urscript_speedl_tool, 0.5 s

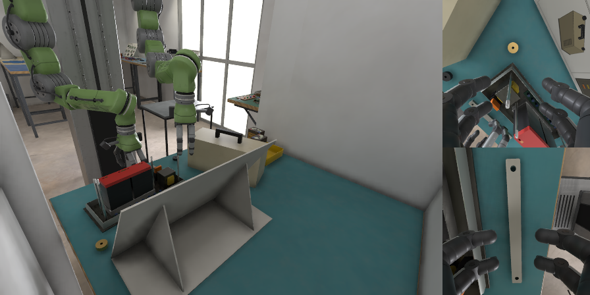R -310 455 682, -1 100 0, -77 0 64, 42, tips 18 -29 131, 18 29 130, -18 29 131, -18 -29 131. L -100 324 642, 0 100 -1, 19 -1 -98, 63, tips 18 39 146, 18 -40 146, -18 -40 146, -18 40 146. Base. Camera 494, 3 45 89, 100 -7 0

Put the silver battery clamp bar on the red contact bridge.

speedl(in_tool([0.000, 0.000, 0.000, 0.00, 0.00, 0.00]), a=5) # right
rq_move(171) # right
set_thumb([0.000, 0.000, 0.000]) # right
set_index([0.000, 0.000, 0.000]) # right
set_middle([0.000, 0.000, 0.000]) # right
set_ring([0.000, 0.000, 0.000]) # right
speedl(in_tool([0.041, -0.017, 0.216, 0.00, -0.01, 0.17]), a=5) # left
rq_move(127) # left
set_thumb([0.000, 0.000, 0.000]) # left
set_index([0.000, 0.000, 0.000]) # left
set_middle([0.000, 0.000, 0.000]) # left
set_ring([0.000, 0.000, 0.000]) # left
set_base([0.000, 0.000, 0.000])
